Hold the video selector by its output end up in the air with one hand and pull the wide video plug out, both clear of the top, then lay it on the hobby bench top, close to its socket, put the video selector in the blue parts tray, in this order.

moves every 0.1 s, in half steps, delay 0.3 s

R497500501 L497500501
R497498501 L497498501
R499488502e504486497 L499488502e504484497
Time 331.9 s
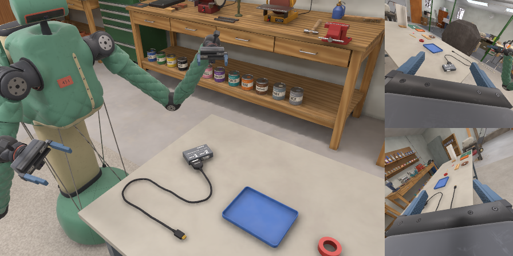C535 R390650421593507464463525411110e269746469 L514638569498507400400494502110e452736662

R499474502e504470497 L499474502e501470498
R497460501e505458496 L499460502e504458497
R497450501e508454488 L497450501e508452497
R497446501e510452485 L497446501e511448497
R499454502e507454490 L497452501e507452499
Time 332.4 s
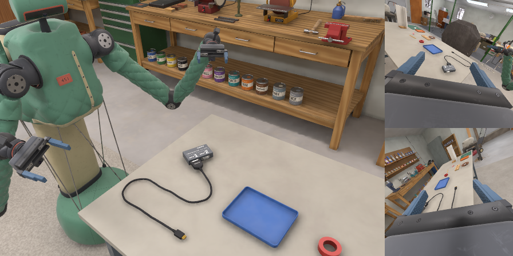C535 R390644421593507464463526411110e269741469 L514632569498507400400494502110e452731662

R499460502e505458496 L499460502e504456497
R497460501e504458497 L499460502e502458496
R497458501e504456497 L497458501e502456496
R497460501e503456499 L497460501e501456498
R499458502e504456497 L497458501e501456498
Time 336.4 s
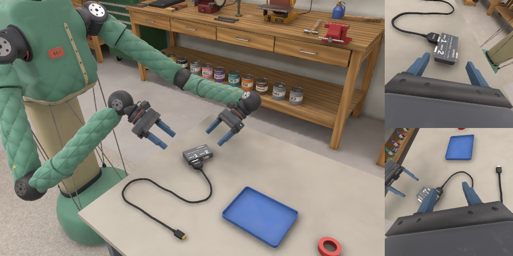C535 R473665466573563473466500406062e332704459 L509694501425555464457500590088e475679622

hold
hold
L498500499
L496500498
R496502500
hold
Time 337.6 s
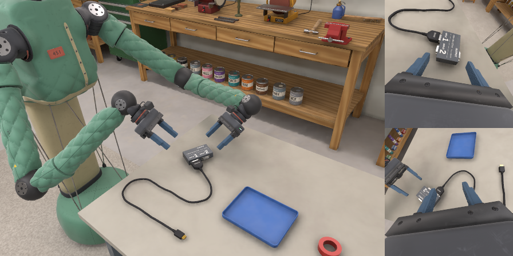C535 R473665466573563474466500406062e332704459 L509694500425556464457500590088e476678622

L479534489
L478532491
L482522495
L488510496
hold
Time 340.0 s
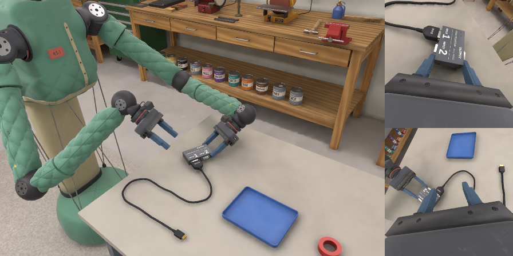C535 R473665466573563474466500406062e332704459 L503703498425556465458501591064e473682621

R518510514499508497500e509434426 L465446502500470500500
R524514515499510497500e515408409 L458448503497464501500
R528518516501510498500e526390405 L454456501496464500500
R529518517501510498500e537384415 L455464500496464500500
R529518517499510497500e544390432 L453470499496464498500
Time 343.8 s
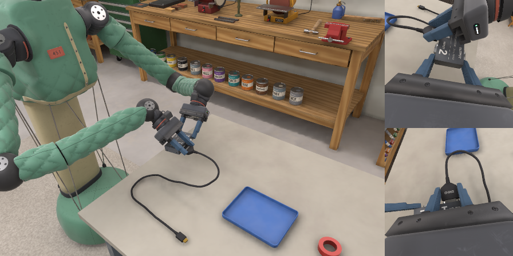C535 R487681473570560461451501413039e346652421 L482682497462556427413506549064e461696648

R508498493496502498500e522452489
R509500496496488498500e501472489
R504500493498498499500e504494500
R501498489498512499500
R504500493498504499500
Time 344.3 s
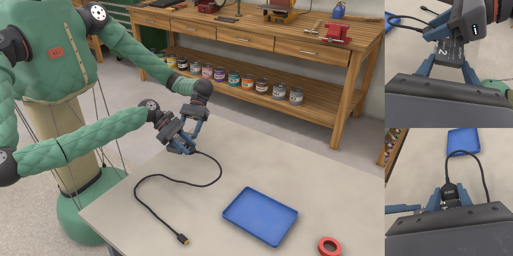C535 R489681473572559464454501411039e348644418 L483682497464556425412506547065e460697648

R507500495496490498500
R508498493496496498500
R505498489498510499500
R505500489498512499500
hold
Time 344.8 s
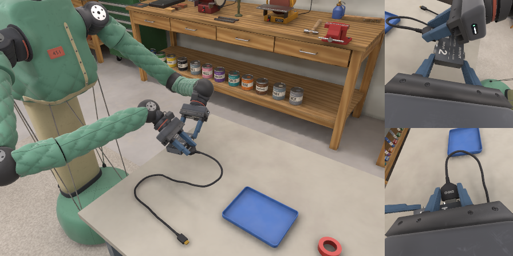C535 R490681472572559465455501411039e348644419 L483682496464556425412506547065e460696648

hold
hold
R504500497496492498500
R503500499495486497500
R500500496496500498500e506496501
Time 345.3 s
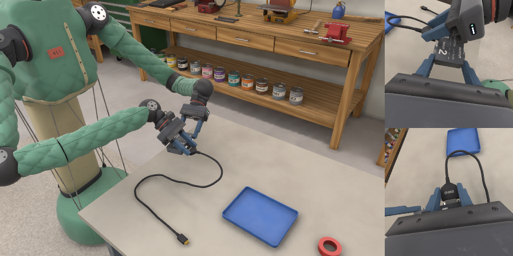C535 R490681472570560461450502413039e349644419 L483682496465556425412507546064e460696648

R500498491497514496500e521494506
R504498493496504498500e513486500
R506500496496488500500e499482493
R505500496498496499500
R503500490499512497500
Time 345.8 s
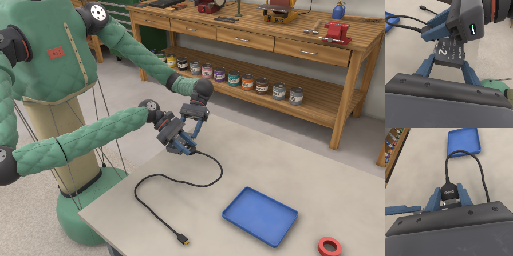C535 R490681472571559461451501413039e349643419 L483682497464555425412506547064e460696648

R501500494498512499500
hold
R497500501500502500500
hold
R497500501 L500500504
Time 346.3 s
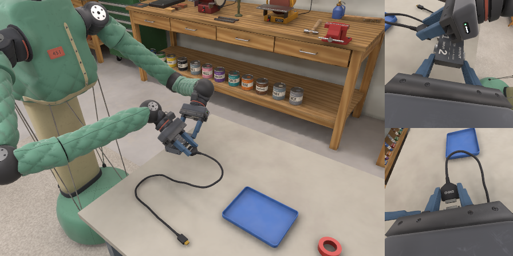C535 R491681471570558459449501414039e350643419 L482682497462556427413506550064e461696648

R496500498 L508500520
R498502495 L520498540
R498502495 L536498566
R496502494 L546502582499496502500
R496502494 L553508577499486502500
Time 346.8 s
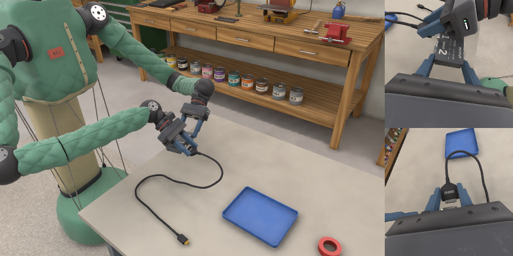C535 R490681470570558459449501414039e350643419 L484682501462556426413506549064e461695651

R497502492 L550514559500474504500e483502552
R499508493 L544520541502468505500e476510537
R501518494501500503500 L536520525502466505500
R506538496503498504500 L527516514500472504500
R513556500502498505500e514516512 L518512509500480504500
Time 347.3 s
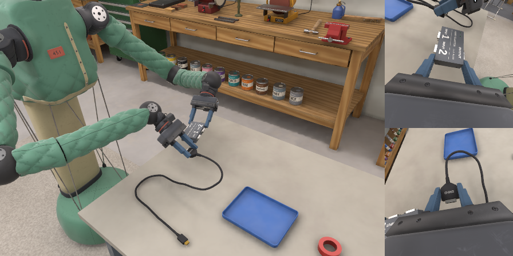C535 R490682468570558459449501414039e349643419 L497685518473556421406503535064e458694668

R516570504504498506500e520520517 L509506505499490502500
R518572505504498506500e521524520 L501502503
R513558502502498505500e516522517
R505544503e512518513
R501530503502500501500
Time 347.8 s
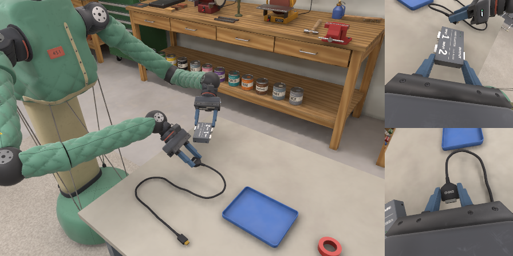C535 R494696468567563462450501414039e352647422 L502687520484555418402501520064e455696672

R497522501
R498512499
hold
hold
hold
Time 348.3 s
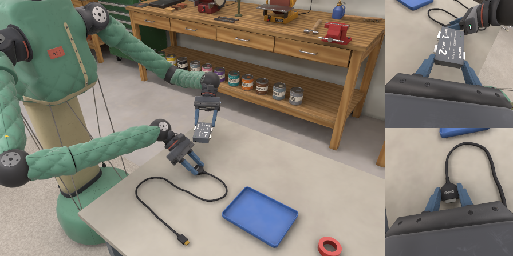C535 R495704469566565462450501413039e353651424 L502687520484555418402501520064e455696672

hold
hold
R496500498 L498498499500500500500
R496500495 L499498497
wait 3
R497500501500500500523
hold
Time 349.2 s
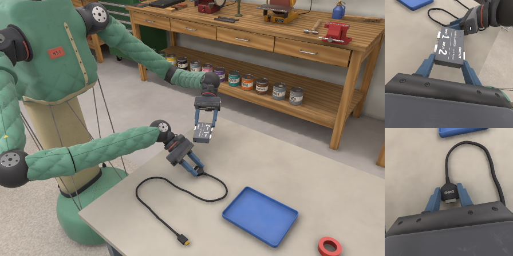C535 R495704468566565462450501413039e352651423 L502687520484556419402500520064e455696671

hold
hold
hold
hold
hold
hold
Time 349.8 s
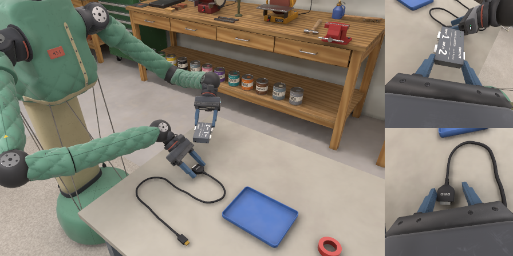C535 R495704468566565462450501413062e352651423 L502687520484556419402500520064e455696671

R494490504
R486472506
R467454503 L501498489500496500500
R440444494e462468469 L507498468500492500500
R420444481501500503500 L518498439500486500500
R409452471503500504500 L526498414500478500500
R407460466504500505500 L531496399500474500500
R406460465503500504500e417462464 L533498391501472498500e507512385
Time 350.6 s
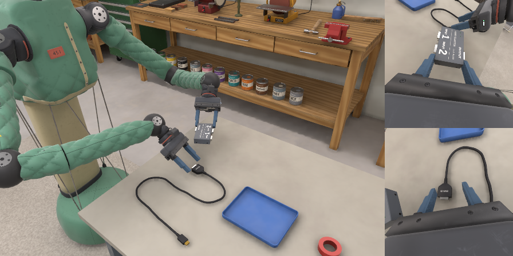C535 R486694468566565462450501413062e344645417 L503687515486556418401500516064e456697665

R420464472503500504500 L535496392501472498500e503508380
R438472480 L534496394500472500500e500506381
R463484488501500503500 L536496395498472499500e500500381
R485496494 L536498395498472499500e497496379
L537496393501470498500e492490375
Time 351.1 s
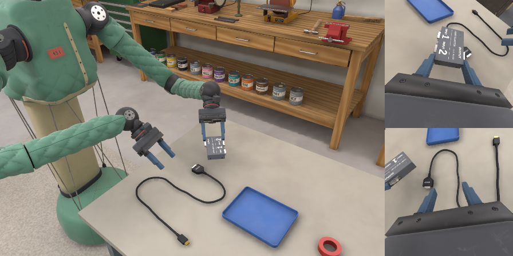C535 R464683460564568464450501413062e324636409 L513687489506557418400500493064e458699638

R498502504 L537496397501470498500e491486376
L535494397500472500500e489480373
L534496398500472500500
R499498502 L534496398501472498500
L532498397501472498500
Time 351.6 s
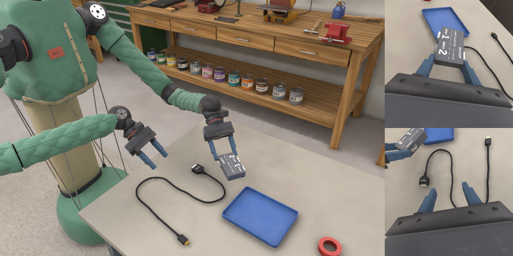C535 R461682459564568464450501413062e322636408 L523687460526558423405500468064e456697607

L532506397498474499500e511434395
L529524403498480499500e537416420
L528534427499486497500e541418442
L519536454e528438458
L510524476e517460471
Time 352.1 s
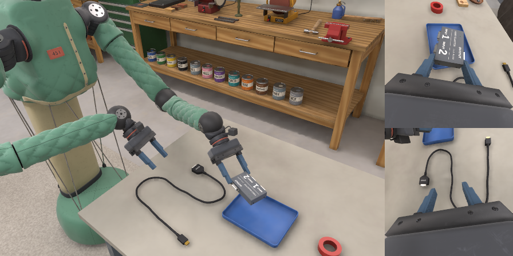C535 R461682458564568464450501413062e322635408 L531688432544559432416500446064e457683580

L503510495e509480482
L499500502
hold
hold
hold
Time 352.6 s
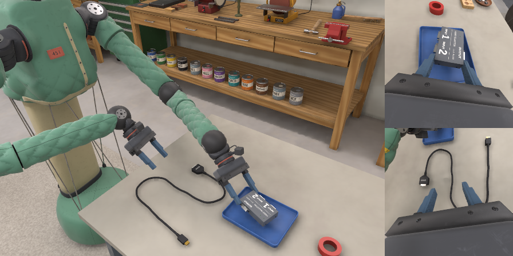C535 R461682459564568464450501413062e322635408 L535694423547558434418501443064e462675576

hold
R502502505 L502498505
hold
L502498505
R500500504
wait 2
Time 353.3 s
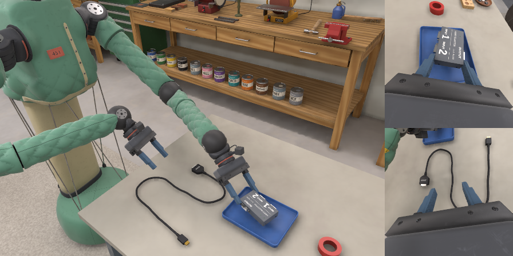C535 R461682459564568464450501413062e322636408 L535695423547558434418501443064e462675576

L499508502496500498500
L498520499495500497500
L496528498493500496500
L496524498
L497520501496500498500
L499516502
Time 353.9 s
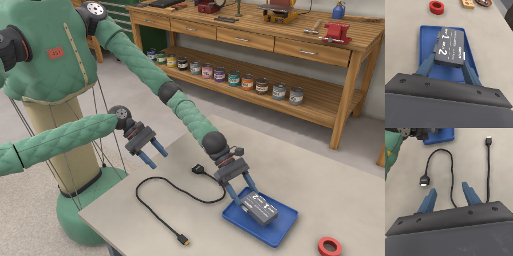C535 R461682459564568464450501413062e322636408 L536697423547557433418501443064e460677577

L498512504
hold
hold
hold
L499500502500500500510
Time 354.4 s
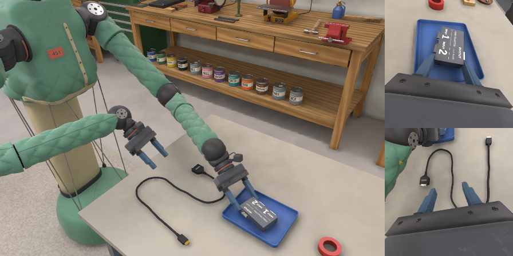C535 R461682459564568464450501413062e322636408 L535702422548555431418500443064e459678577

hold
hold
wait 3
L496496507
L492484516
L485468526500500500535
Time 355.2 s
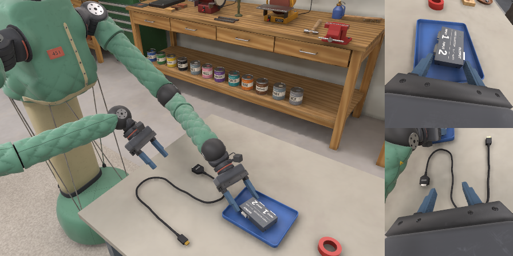C535 R461682459564568464450501413062e322636408 L535702422548555431418500443074e459678576

L475450536
L470438545
L466430550
L467430551
L469432547
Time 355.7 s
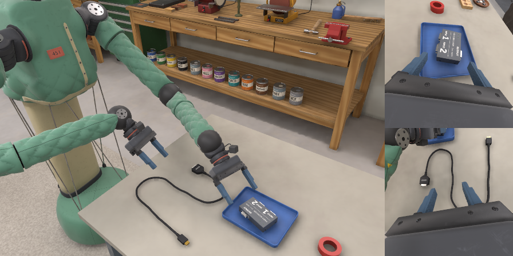C535 R461682459564568464450501413062e322636408 L529690431548555432418501443109e461681585

R499500502 L473440540
L479456532
L486472522
hold
L498496504
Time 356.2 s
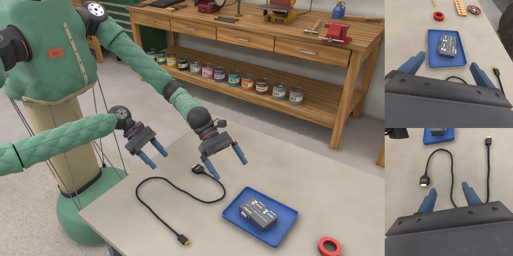C535 R461682459564568464450501413062e322636408 L522676441548555432418501443109e464683594

hold
hold
hold
hold
hold
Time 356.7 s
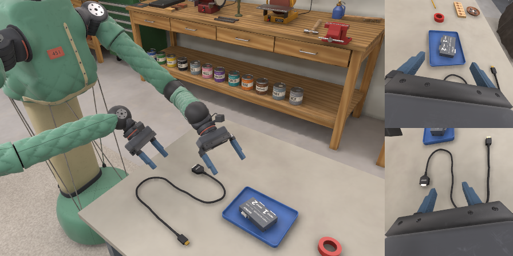C535 R461682459564568464450501413062e322636408 L522675441548555431418500443109e465683595

hold
hold
hold
hold
hold
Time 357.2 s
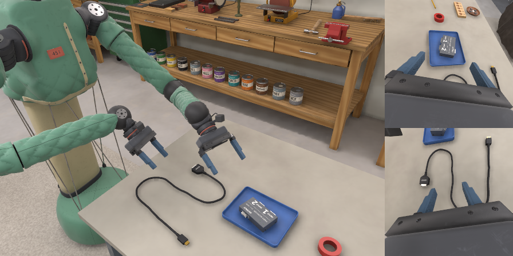C535 R461682459564568464450501413062e322636408 L522675441548555432418500443109e465683595

done
